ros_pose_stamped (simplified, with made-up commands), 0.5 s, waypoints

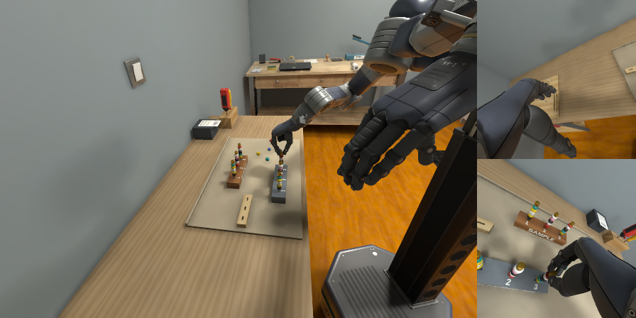R 425 -273 927, 1 1 -100, 80 -60 0, 3, tips 14 36 124, 24 54 126, 5 55 125, -10 42 56, -22 42 51. L 443 230 1207, 0 0 -100, -100 0 0, 96, tips 15 12 123, 21 -106 124, 4 -106 125, -13 -107 122, -28 -104 102. Base. Camera 669 457 1402, -9 -83 -55, -98 15 -8
right_pose: {position: {x: 0.4247, y: -0.2732, z: 0.9272}, orientation: {x: -0.894, y: -0.449, z: -0.006, w: 0.004}}
right_gripper: {position: 0.0033}
right_thumb: {thumb_x: 0.0142, thumb_y: 0.0362, thumb_z: 0.1241}
right_index: {index_x: 0.0240, index_y: 0.0542, index_z: 0.1257}
right_middle: {middle_x: 0.0055, middle_y: 0.0547, middle_z: 0.1252}
right_ring: {ring_x: -0.0096, ring_y: 0.0421, ring_z: 0.0560}
right_little: {little_x: -0.0220, little_y: 0.0418, little_z: 0.0506}
left_pose: {position: {x: 0.4427, y: 0.2298, z: 1.2069}, orientation: {x: -0.707, y: 0.707, z: 0.001, w: 0.000}}
left_gripper: {position: 0.0960}
left_thumb: {thumb_x: 0.0151, thumb_y: 0.0120, thumb_z: 0.1231}
left_index: {index_x: 0.0211, index_y: -0.1057, index_z: 0.1242}
left_middle: {middle_x: 0.0040, middle_y: -0.1062, middle_z: 0.1253}
left_ring: {ring_x: -0.0125, ring_y: -0.1069, ring_z: 0.1215}
left_little: {little_x: -0.0281, little_y: -0.1044, little_z: 0.1022}
base: {forward: 0.0000, left: 0.0000, turn_left: 0.000}

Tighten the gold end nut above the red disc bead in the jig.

right_pose: {position: {x: 0.4231, y: -0.2728, z: 0.9254}, orientation: {x: -0.966, y: -0.257, z: 0.001, w: 0.000}}
right_gripper: {position: 0.0081}
right_thumb: {thumb_x: 0.0140, thumb_y: 0.0329, thumb_z: 0.1243}
right_index: {index_x: 0.0241, index_y: 0.0571, index_z: 0.1258}
right_middle: {middle_x: 0.0055, middle_y: 0.0575, middle_z: 0.1253}
right_ring: {ring_x: -0.0097, ring_y: 0.0421, ring_z: 0.0560}
right_little: {little_x: -0.0215, little_y: 0.0414, little_z: 0.0507}
left_pose: {position: {x: 0.4427, y: 0.2298, z: 1.2067}, orientation: {x: -0.707, y: 0.707, z: 0.002, w: -0.001}}
